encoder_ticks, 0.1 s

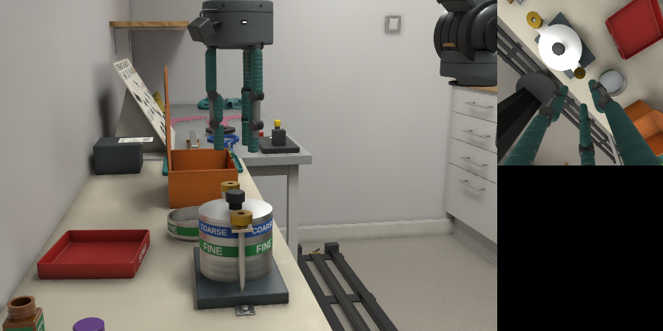R joints 38 -47 32 87 -20 72 76, 581 -33 179, 0 1 -100, 100 5 0, 46. Torso joints 750. Camera 663 745 325, -12 -97 -23, -99 12 -1
2481,1516,2406,3036,1826,2872,2907,46,750

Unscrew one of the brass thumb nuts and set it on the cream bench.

2444,1540,2432,3029,1832,2847,3188,46,750
